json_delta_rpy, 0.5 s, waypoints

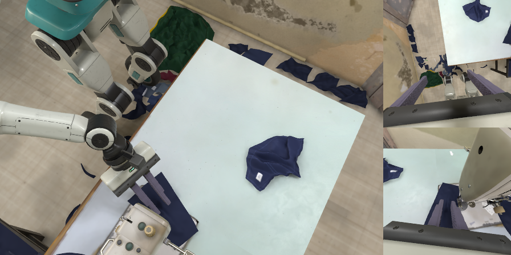R 575 -441 807, 60 -15 -79, -25 -97 0, 24. L 440 100 1111, 0 0 -100, 0 -100 0, 128. Camera 730 -544 1677, -21 34 -92, 86 52 0

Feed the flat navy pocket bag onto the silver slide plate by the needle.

{"right": {"position": {"x": -51.3, "y": 60.0, "z": 65.7}, "rotation": {"roll": -0.2, "pitch": 0.3, "yaw": 0.0}, "grip": 0.51}}
